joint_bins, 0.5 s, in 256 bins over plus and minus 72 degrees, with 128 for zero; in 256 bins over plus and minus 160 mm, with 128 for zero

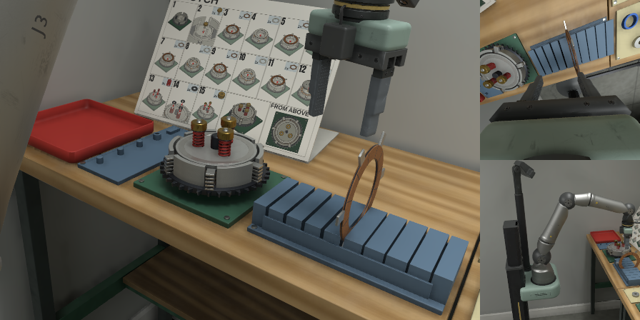R joints 5 21 1 87 0 72 11, 564 -33 180, 0 0 -100, -24 -97 0, 70. Torso joints 441. Camera 23 -223 372, 77 48 -43, 55 -83 7

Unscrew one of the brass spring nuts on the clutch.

99 130 114 122 133 132 252 74 128
